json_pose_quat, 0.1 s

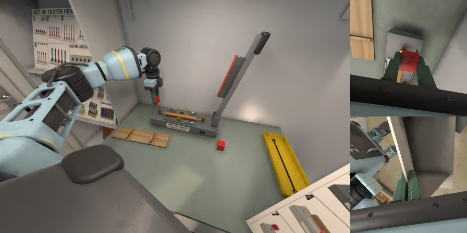R 353 -312 280, -41 28 -87, 72 -49 -50, 3. L 562 474 154, 2 0 -100, 94 35 1, 30. Base. Head 37 39. Camera 173 51 485, 62 46 -63, 60 -80 0
{"right": {"position": [0.353, -0.312, 0.280], "rotation": [0.228, -0.853, -0.452, 0.122], "gripper": 0.003}, "left": {"position": [0.562, 0.474, 0.154], "rotation": [0.006, 0.572, 0.821, 0.004], "gripper": 0.030}, "base": [0.000, 0.000, 0.000], "head": [0.641, 0.681]}

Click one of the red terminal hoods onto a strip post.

{"right": {"position": [0.352, -0.311, 0.282], "rotation": [0.230, -0.853, -0.452, 0.123], "gripper": 0.000}, "left": {"position": [0.559, 0.457, 0.158], "rotation": [0.005, 0.574, 0.819, 0.000], "gripper": 0.000}, "head": [0.640, 0.680]}
